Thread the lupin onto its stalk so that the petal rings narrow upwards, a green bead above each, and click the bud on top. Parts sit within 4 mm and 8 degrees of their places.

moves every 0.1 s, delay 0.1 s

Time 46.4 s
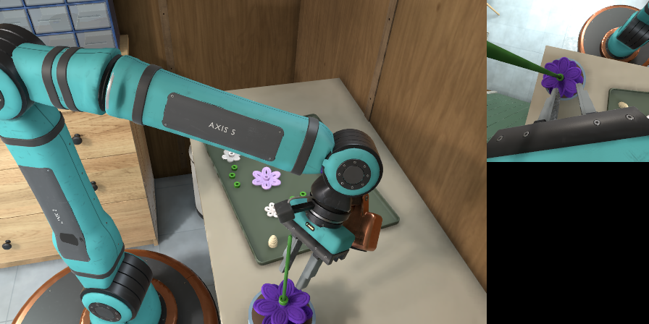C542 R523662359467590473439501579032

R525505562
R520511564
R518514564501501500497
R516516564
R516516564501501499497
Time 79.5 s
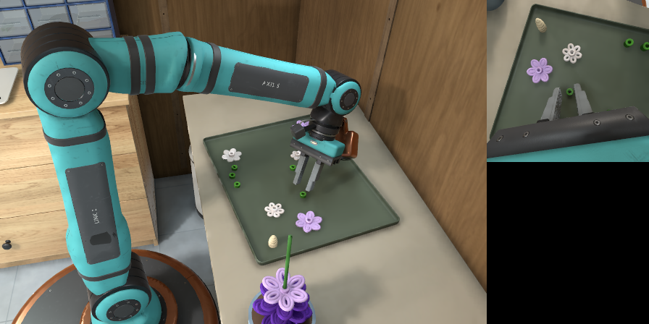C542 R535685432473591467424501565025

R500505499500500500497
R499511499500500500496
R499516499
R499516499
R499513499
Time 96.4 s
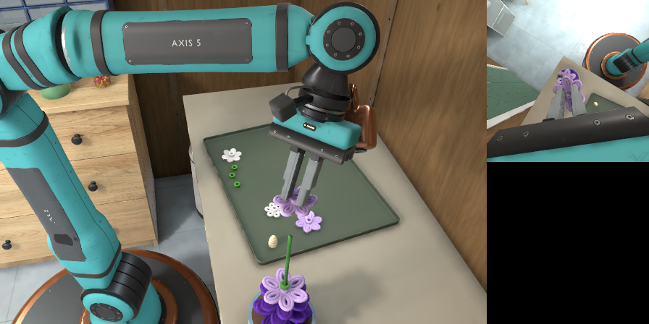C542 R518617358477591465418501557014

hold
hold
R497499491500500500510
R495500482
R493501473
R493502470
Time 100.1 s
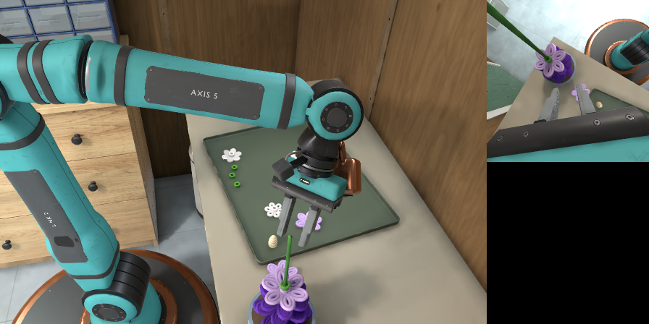C542 R521656370477590464417502556032

R494551511
R494551509
R494550509501500500497
R495547509
R495539507
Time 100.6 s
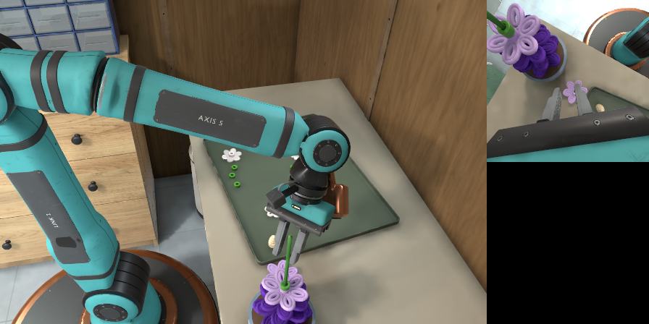C542 R519678374476591465418501557026

R496528505
R497515503
hold
hold
hold
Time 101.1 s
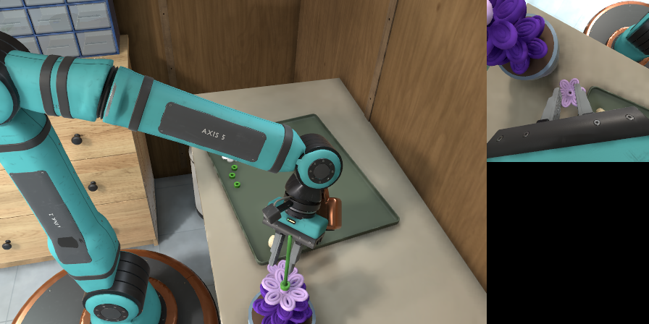C542 R518685375477591465418501557026

R500504500500500500497
R500510501500500500496
R500515501
R500515501
R499512500
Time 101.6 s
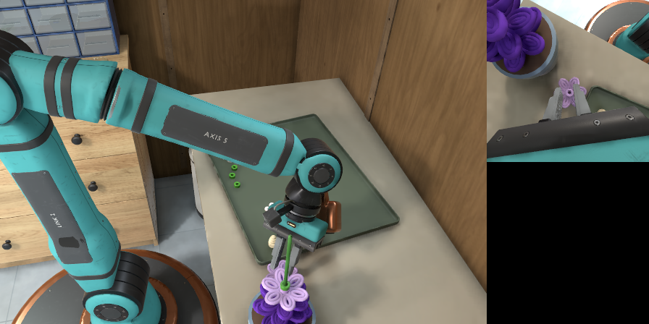C542 R518690376476591465418500557022

R500509500
R499505500
hold
R499500500
R499499500500500499497
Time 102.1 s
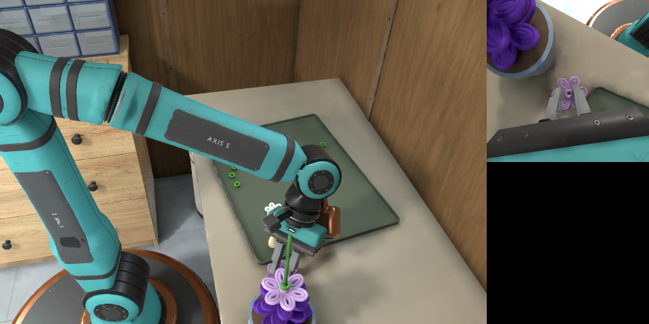C542 R518692376477591465418501557022

hold
R499499500500500500497
hold
R500499500500500500497
hold
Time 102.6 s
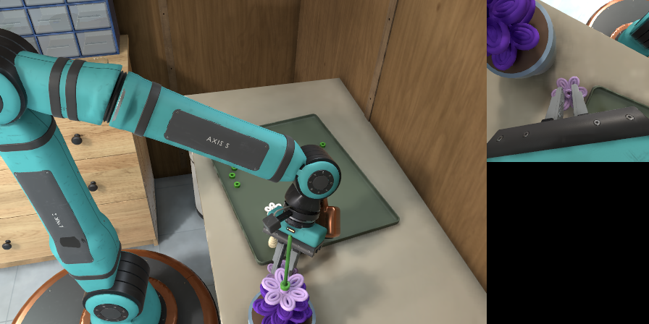C542 R518692376477591465418501557015

R499499500
R499499500500500500496
R499499500500500500509
hold
R499499500500500500497
R499499500500500500509
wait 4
R499489500
R499476500
R499458498
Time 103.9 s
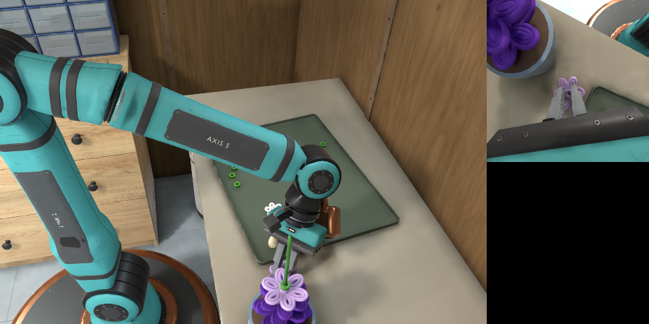C542 R518691376477591465418501557014

R499446496
R498437493
R498433491
R498431489
R498430488
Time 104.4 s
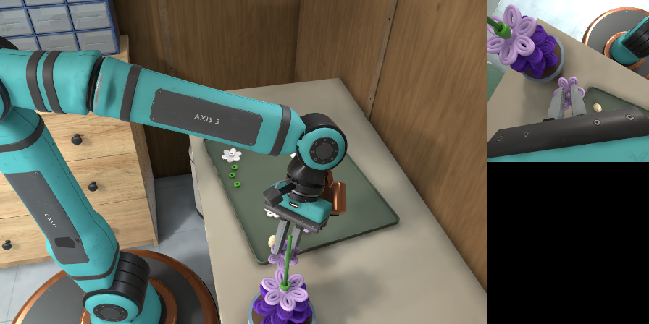C542 R518667373477591465418501557013

R498430487
R498430487
R498431487
R498431485
R497435481
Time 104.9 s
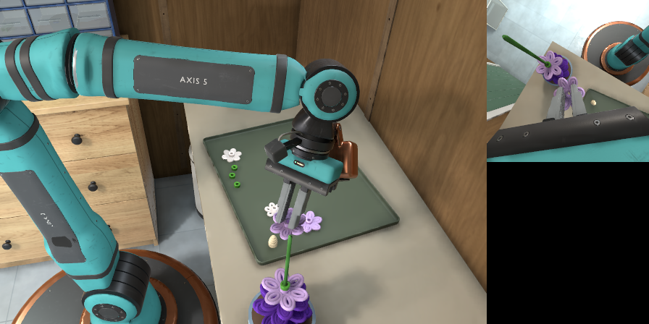C542 R518638368477591465418501557013

R497441476
R497456476
R498471478
R498485486
hold
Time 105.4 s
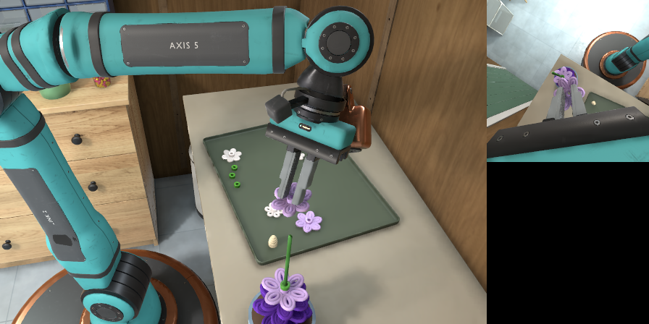C542 R517618359477591466418501557013

hold
hold
R498500491
R497501482
R496501472
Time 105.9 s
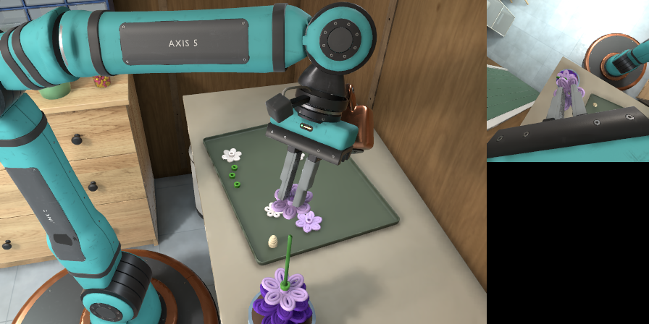C542 R517617356477591465418501557013

R496502470
R496505476
R497510485
R498512493
R498514498
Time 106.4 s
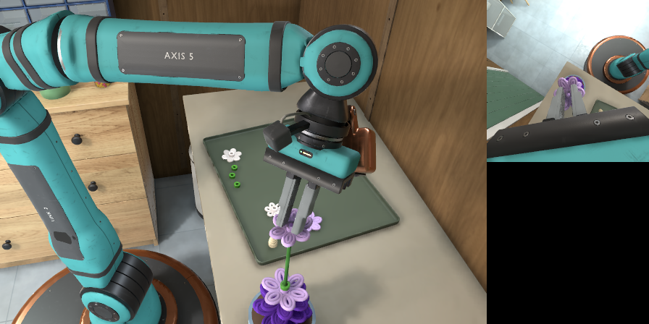C542 R516620347477591465418501557013

R499518500
R499525500
R499535500
R499545500
R499550500
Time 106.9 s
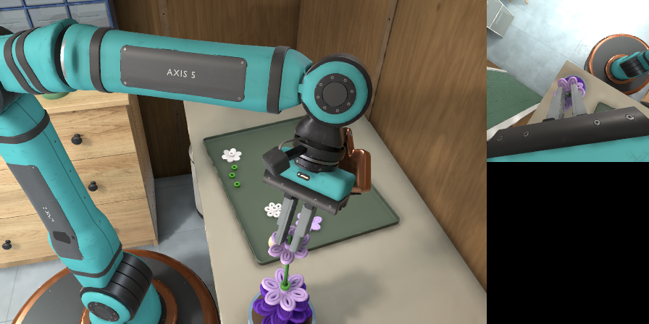C542 R516632347476591465418500557014

R499551501
R499544501
R499536501
R499523500
R499514500
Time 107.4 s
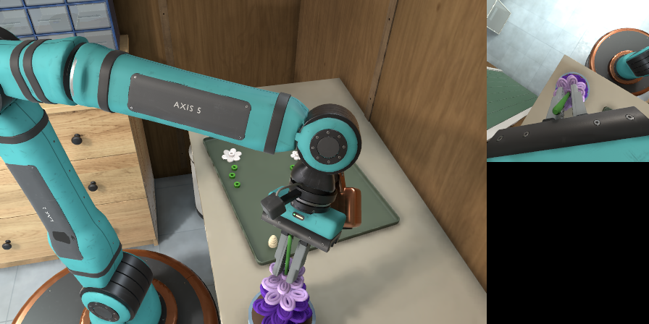C542 R516650347477591465418501557014

hold
R499502500500500500511
hold
hold
hold
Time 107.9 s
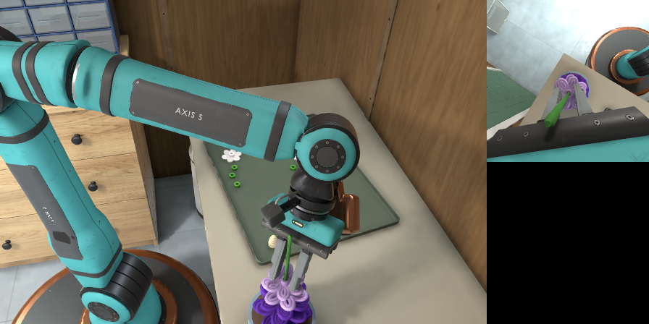C542 R516653347476591465418500557025

hold
hold
R499494506500500499507
R500489513
R505484527
R510484540
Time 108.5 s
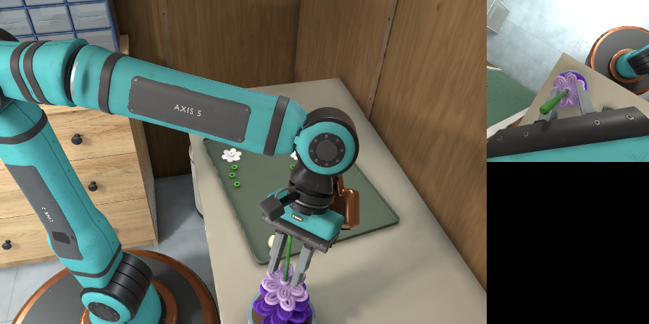C542 R516650350477591465418501557032

R512489553
R509496561
R500507564
R491516563
R483525561
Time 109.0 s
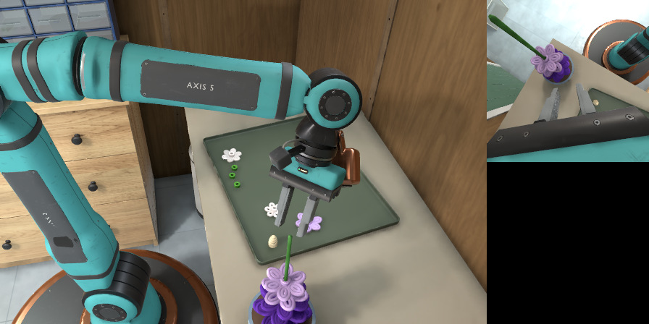C542 R519649375477591464418502557032

R480529558501500500497
R478531557
R478532557501500500497
R477532557
R478532557
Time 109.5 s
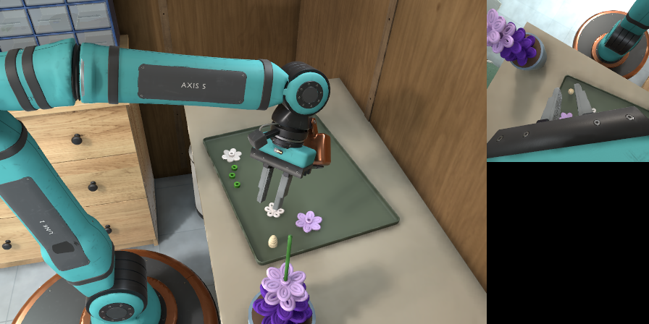C542 R510662399477591464417502556026

R477532557
R478531557
R477532557
R478531557
R478531555
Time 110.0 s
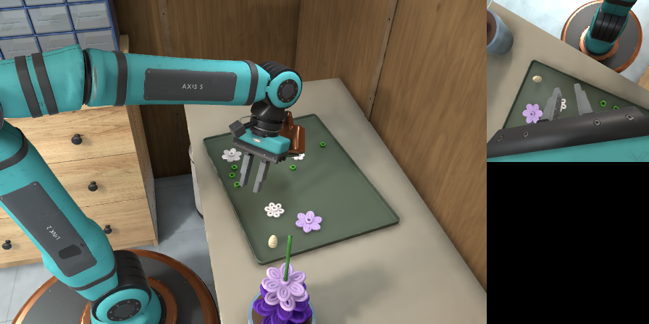C542 R501676424478591464417502556026

R479528551
R483523541
R488516530
R493509516
hold
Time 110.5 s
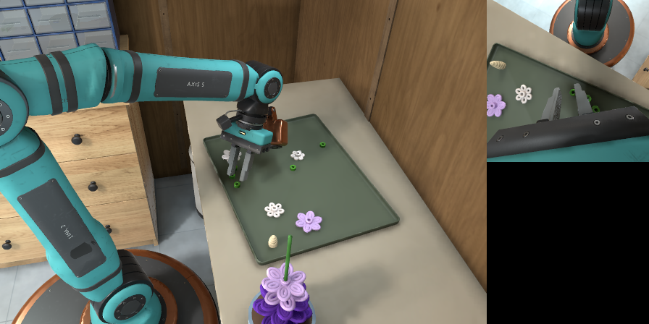C542 R495685440477591464417502556026

hold
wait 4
R500499499
hold
hold
R499505499500500500497
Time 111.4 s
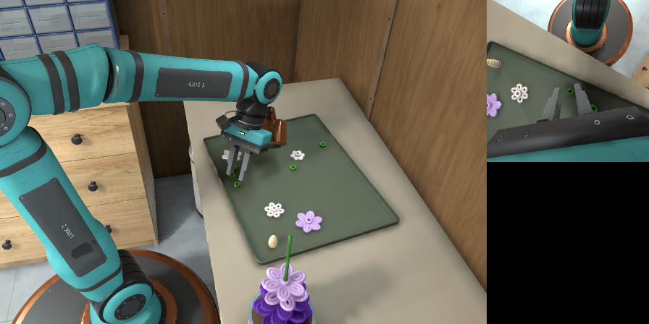C542 R495685440477591465418501557026

R499511499500500500496
R499516499
R499516499
R499514499
R499511499
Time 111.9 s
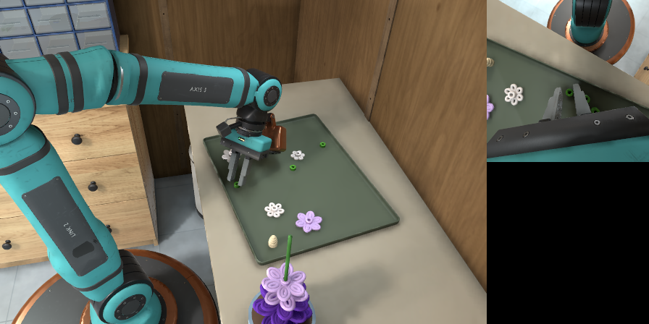C542 R495691440477591465418501557022

hold
hold
hold
R499499500500500500497
R499499500500500500496
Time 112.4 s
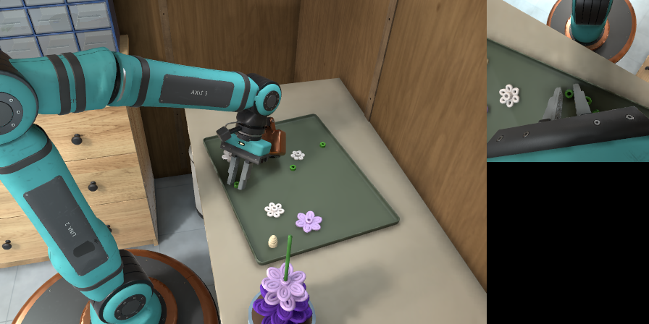C542 R495693440477591465418501557019

hold
R499499499500500500497
hold
hold
R500499500
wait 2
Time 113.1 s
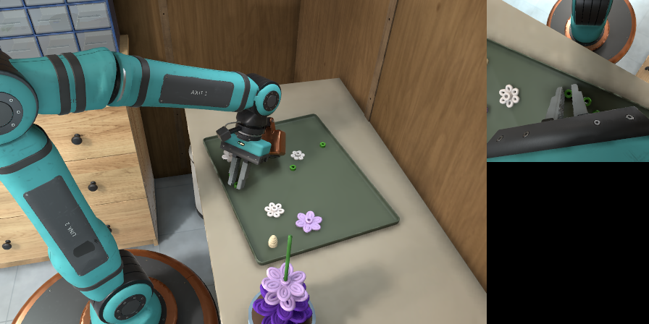C542 R495693440477591465418501557016

R499490499
R499479498
R501464492
R503455483
R507452470
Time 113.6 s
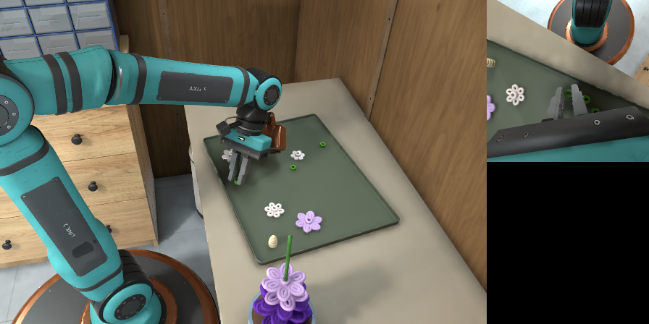C542 R495686439477591465418501557016

R509454459
R510456452
R511458449
R511458448
R512459448
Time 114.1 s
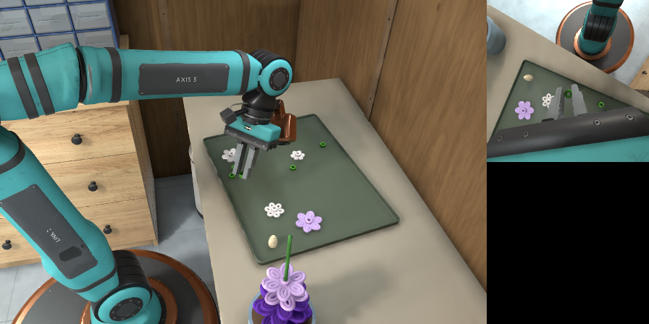C542 R499667421477591466418501557016

R511459448
R511459448
R511459448
R512459448
R512459448
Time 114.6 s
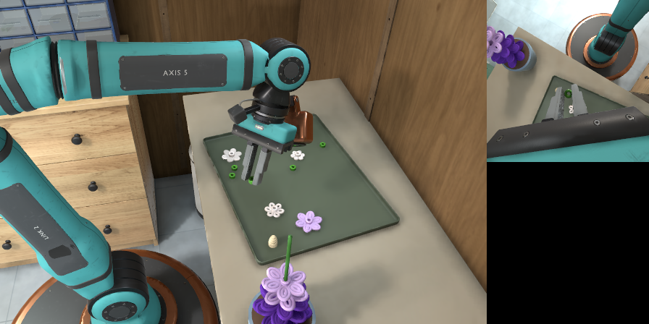C542 R504649399477591466418500557016

R511459448
R511459448
R512459448
R512460447
R512462446
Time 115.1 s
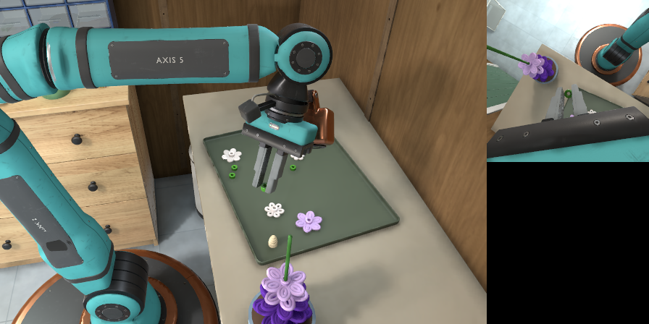C542 R510632378477591466418501557016

R512466446
R512471449
R510479458
R507486469
R503493483
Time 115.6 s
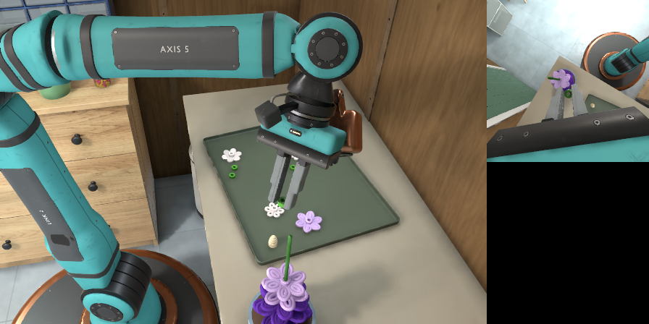C542 R514619357477591466418501557016

hold
R499499498
hold
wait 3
R499499501
hold
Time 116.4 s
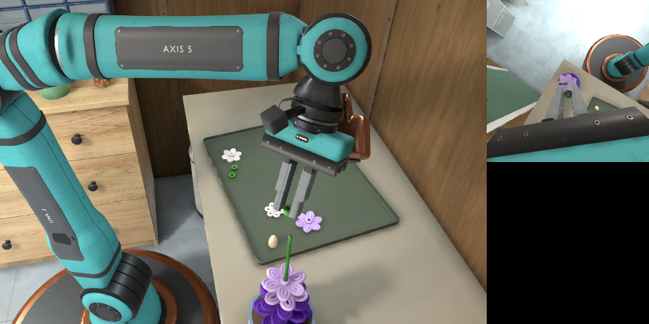C542 R515618354477591465418501557016

R498499501
hold
hold
R499500491
R500502483
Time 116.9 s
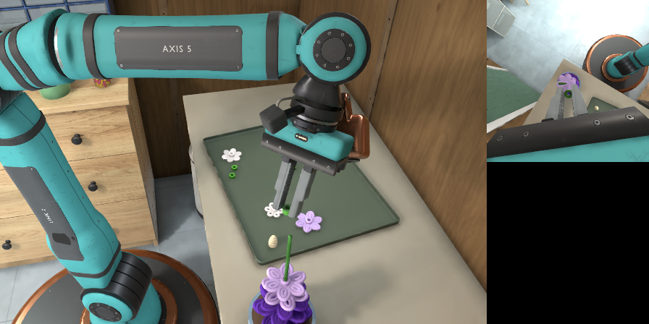C542 R515618354477591465418501557016

R500505478
R500508481
R500510488
R499511494
R499513498
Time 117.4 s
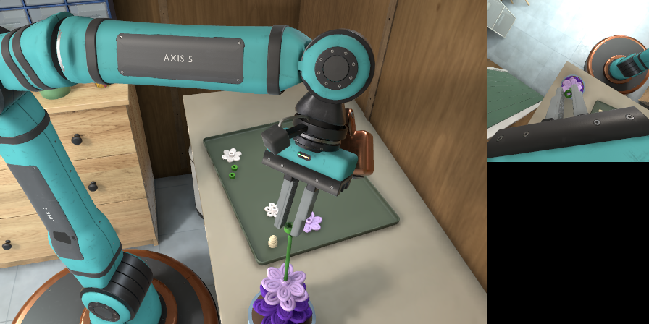C542 R515622347477591465418501557016

R499517500
R499528501
R499539501
R498547501
R499549500
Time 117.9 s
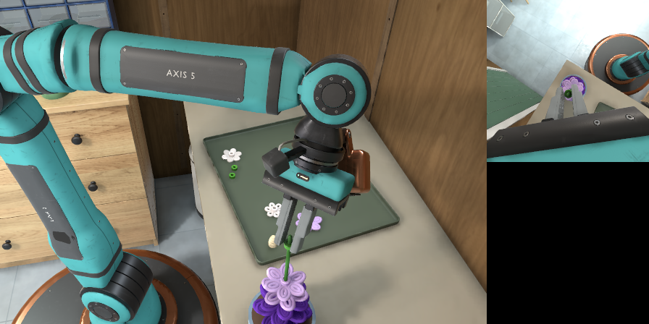C542 R516633347477591465418501557016

R499544500
R499536500500500500497
R499523501500500499496
R499513501500500499509
hold
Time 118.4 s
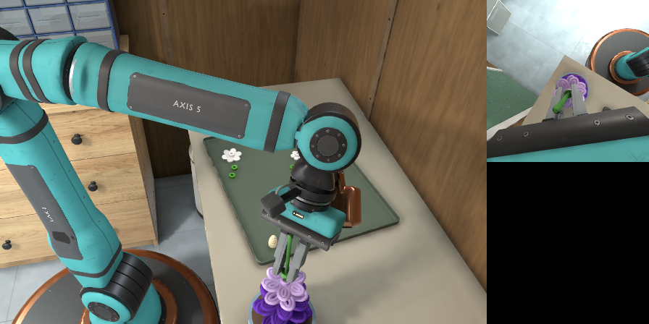C542 R516649347477591464418501557014

R499502500500500500511
hold
hold
hold
R498494505501500500507
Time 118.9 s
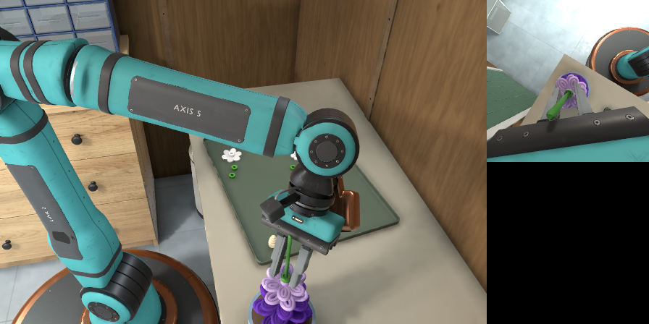C542 R516651347477591464418501557025

R499488512
R504484526
R510484538
R516491550
R519499556
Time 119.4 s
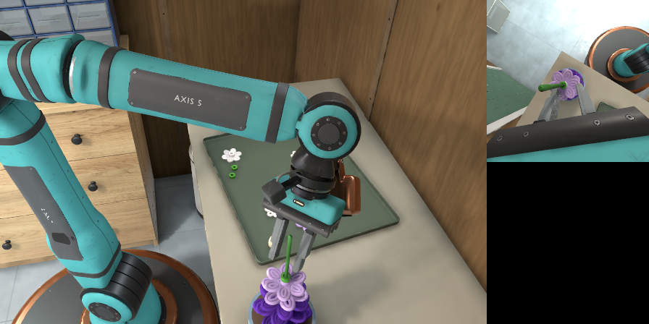C542 R518646356477591465418501557032

R519512558
R517524556500500500500
R516535552
R515541549500500500497
R515544547
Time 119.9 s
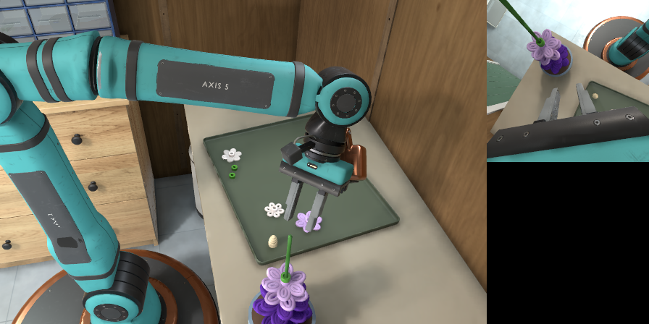C542 R526654379477590464417501556032

R515545546501500500497
R515545546
R514545546501500499497
R514543545
R512540542
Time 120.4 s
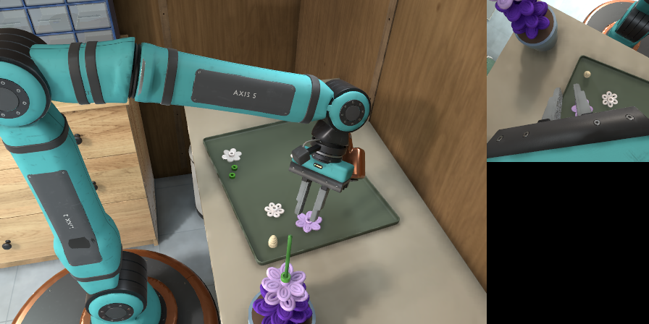C542 R532673399477590464417501556023

R510532533
R507522523
R503511512
hold
R499501501
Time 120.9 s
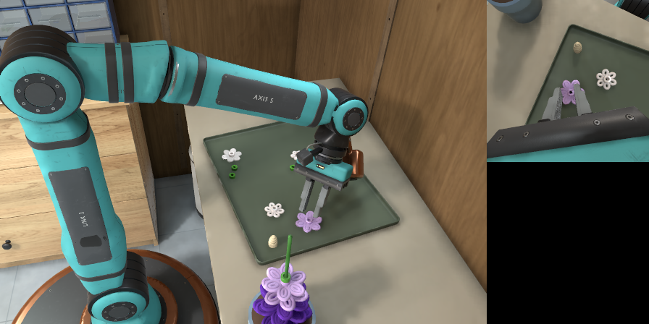C542 R536684410477591464417501556023

hold
hold
hold
R499504500500500500497
R499510500500500500496
R499515500
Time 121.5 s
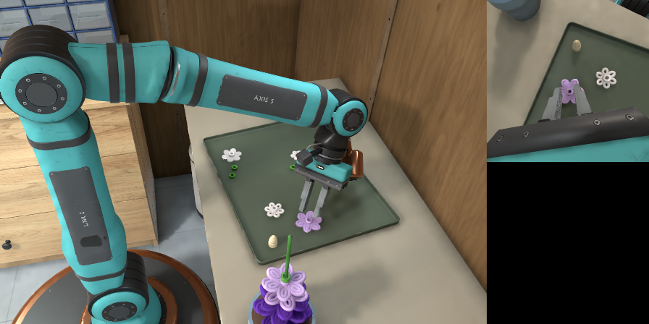C542 R536685410477591465417501556019

R499515499
R499512499
R499509499
R499506500
R499502500500500500503
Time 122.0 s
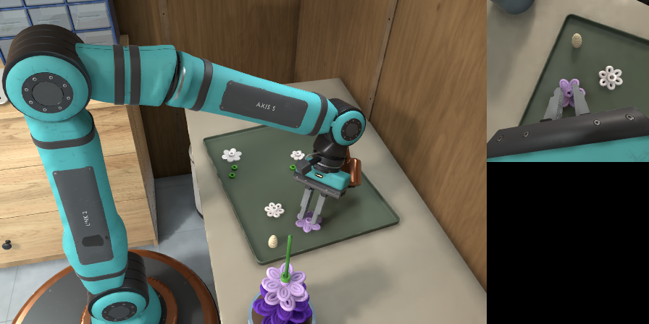C542 R536691410477591464417501556019

hold
R499499500500500500497
hold
R500499500500500500497
hold
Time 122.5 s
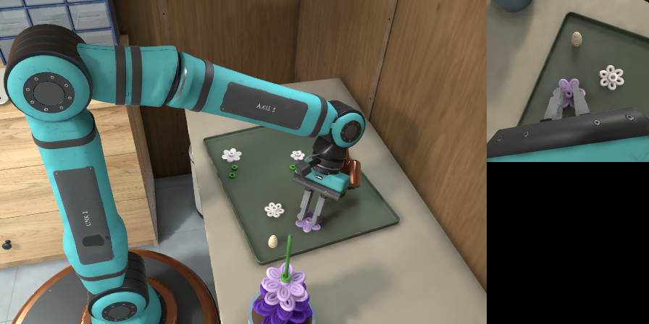C542 R536691410477591464417501556016

R499499500500500500497
R499499500
hold
R499499500500500500496
R499499500500500500509
hold
R499499500500500500497
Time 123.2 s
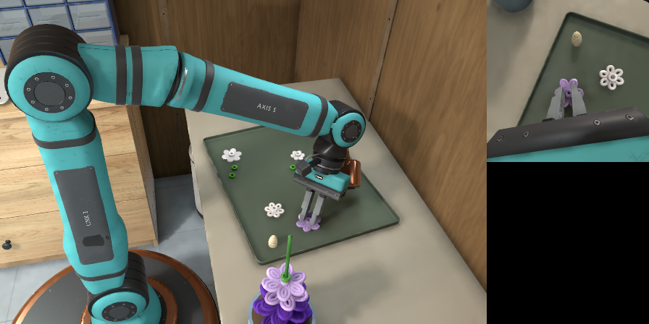C542 R536691410477591464417501556014

R499499500500500500509
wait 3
R499490499
R499479499
R498462494
R496452489
R493445479
R490445471
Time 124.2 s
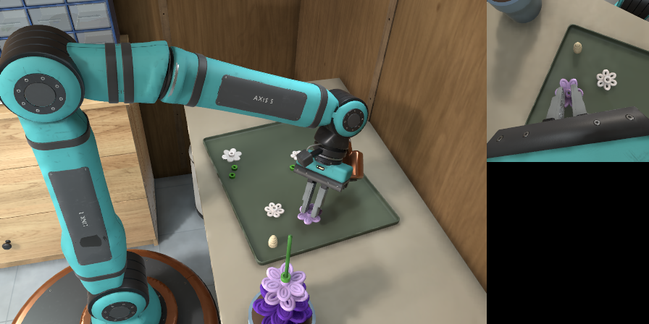C542 R535679408477591465417501556014

R488445464
R487446462
R486447462
R487447462
R487447462
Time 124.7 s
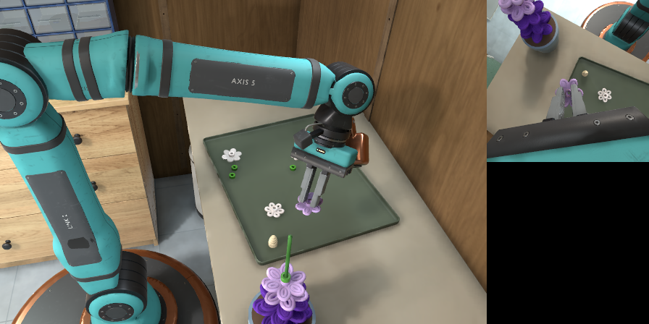C542 R530656393477591465417501556014

R487446462
R487446462
R486447462
R486449460
R486451458
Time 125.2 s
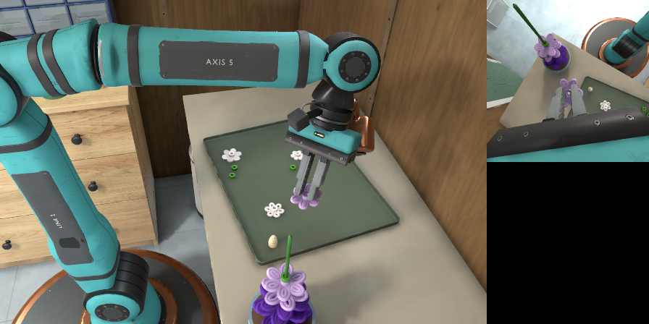C542 R525634377477591465417501556014

R485457456
R485464456
R487475463
R490484472
R494492484
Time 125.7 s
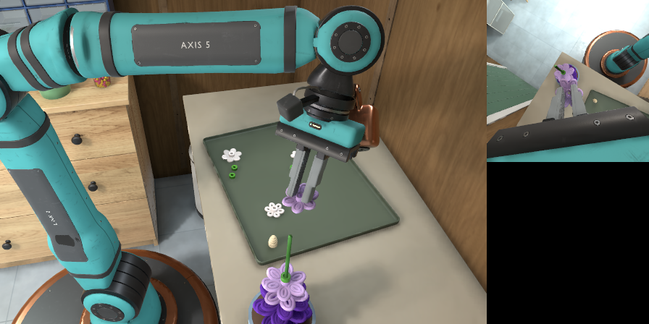C542 R520618359477591465418501557014

hold
hold
hold
R497500492
R494501483
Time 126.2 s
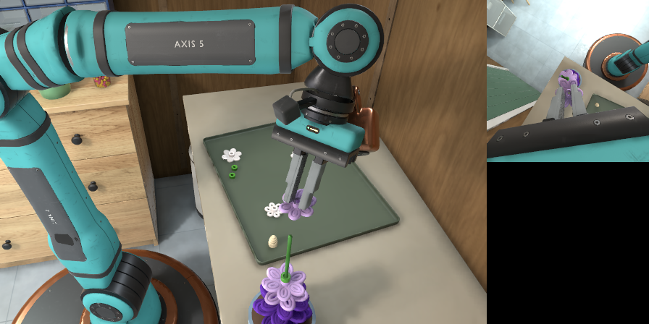C542 R519617356477590464417501556014

R491502475
R490504474
R492507481
R495510489
R497512496
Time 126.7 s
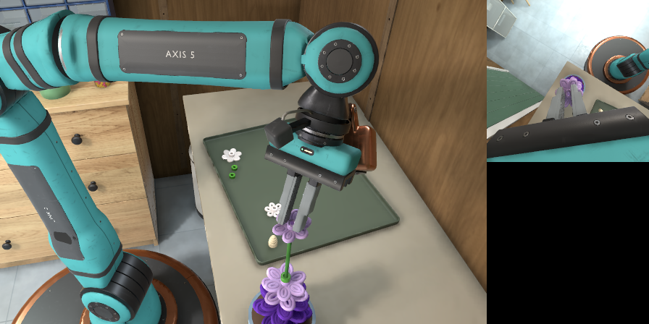C542 R516620347477591465417501556014

R498515499
R499523500
R499533501
R499543501
R499548501
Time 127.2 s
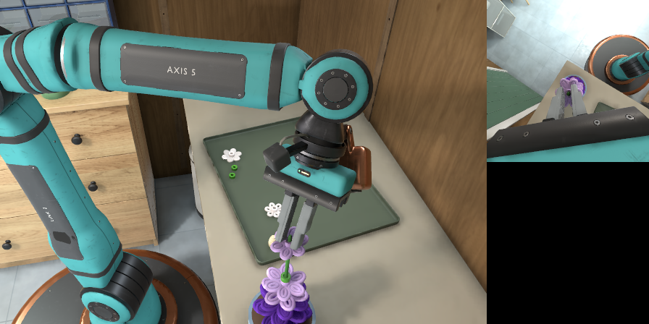C542 R516631347476590464417501556014

R499545500
R499537500
R499524500
R499514500
R499507500
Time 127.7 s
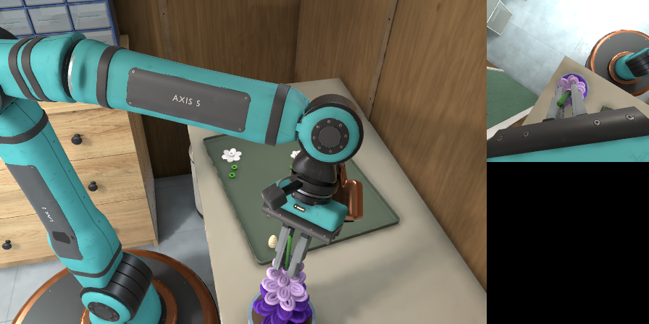C542 R516645347477590464417501556014

R499505500501500499511
hold
hold
R499499500500500500500
hold
hold
